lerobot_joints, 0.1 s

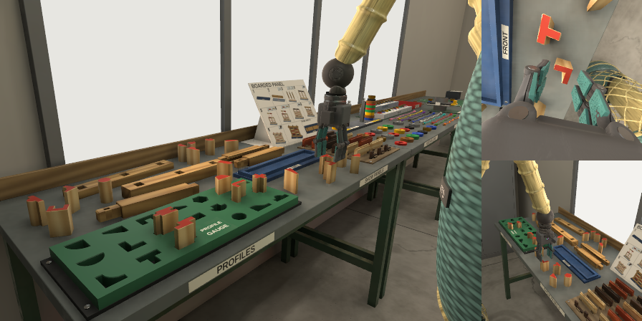R joints 169 25 -29 137 -38 -25 -69, 423 -472 87, 0 0 -100, -94 34 0, 52. Torso joints 550. Base. Camera 300 518 354, 37 -88 -29, -92 -39 1
{"j1.pos": 168.5, "j2.pos": 24.5, "j3.pos": -28.9, "j4.pos": 137.3, "j5.pos": -38.1, "j6.pos": -24.7, "j7.pos": -69.1, "grip.pos": 47, "t1.pos": 549.6, "forward.pos": 0.0, "left.pos": 0.0, "turn_left.pos": 0.0}

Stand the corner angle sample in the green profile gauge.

{"j1.pos": 165.6, "j2.pos": 24.7, "j3.pos": -28.9, "j4.pos": 137.4, "j5.pos": -38.8, "j6.pos": -21.8, "j7.pos": -68.4, "grip.pos": 47, "t1.pos": 549.6, "forward.pos": 0.0, "left.pos": 0.0, "turn_left.pos": 0.0}
